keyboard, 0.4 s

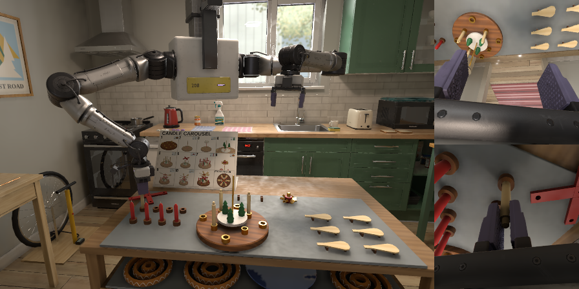R -301 403 929, 0 100 -1, -39 1 92, 12. L 260 73 947, -7 99 -8, 90 3 -43, 90. Base. Camera 1360, 0 23 97, 100 1 0

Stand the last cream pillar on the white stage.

R> d5 r36 s4 e2 x5
